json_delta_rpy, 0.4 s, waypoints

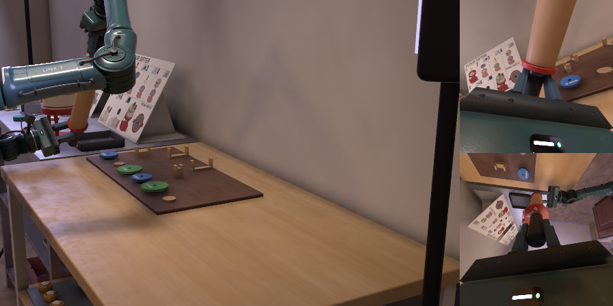R 538 -190 354, 33 54 -78, -94 30 -19, 29. L 647 -14 101, 80 -57 19, -35 -70 -62, 30. Base. Camera -820 -1267 508, 86 44 -25, 45 -89 0

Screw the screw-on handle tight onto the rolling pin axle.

{"right": {"position": {"x": -0.6, "y": 0.4, "z": 0.6}, "rotation": {"roll": 3.9, "pitch": 8.3, "yaw": -10.5}, "grip": 0.38}, "left": {"position": {"x": -0.7, "y": -0.3, "z": 1.4}, "rotation": {"roll": -0.4, "pitch": 0.3, "yaw": -0.3}, "grip": 0.16}, "base": {"forward": 0.0, "left": -0.1, "turn_left": 0.0}}
